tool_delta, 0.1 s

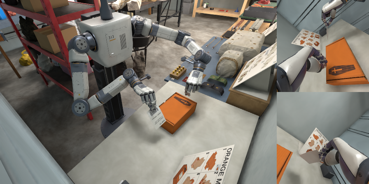R 42 574 544, 25 74 -63, 48 -65 -58, 0, tips 15 40 123, 23 50 125, 4 50 124, -10 43 56, -22 42 51. L 261 612 687, -10 98 -18, 49 21 84, 0, tips 15 -42 124, 24 -50 125, 6 -51 125, -10 -41 60, -21 -40 54. Base. Camera 1555, -3 65 76, 100 5 0

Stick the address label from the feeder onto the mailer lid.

R557496487490499503500t501518493i498489495m501492495r500500500l500500500 L500500500t500496499i499502499m500501499r500500500l501500501 B500500500
